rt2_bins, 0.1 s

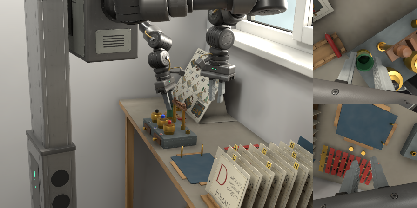R 400 -239 252, 0 0 -100, -37 93 0, 22. L 456 159 98, 18 -24 -96, -80 -59 0, 31. Base. Camera -502 -1456 701, 46 84 -30, 88 -47 3

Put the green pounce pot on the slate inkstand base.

0 128 128 128 128 128 128 204 128 128 126 128 128 128 203 128 128 128
